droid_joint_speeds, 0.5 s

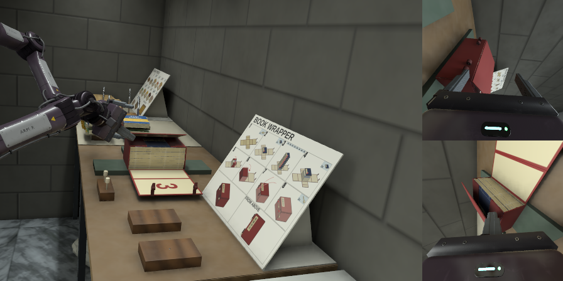R joints 14 17 -38 108 -4 -53 -62, 574 12 135, 76 35 -55, -50 -23 -84, 0. L joints 71 57 -123 105 47 -15 -22, 583 151 153, 89 -45 -9, 8 -5 100, 105. Torso joints 740. Base. Camera 364 -1248 457, 35 90 -24, 93 -34 11

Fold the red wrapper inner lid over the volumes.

[-0.08, 0.07, -0.03, 0.09, 0.03, -0.03, 0.01, 1.00, 0.00, -0.01, 0.01, 0.01, 0.00, -0.02, -0.01, 0.04, 0.000, 0.000, 0.000, 0.000]
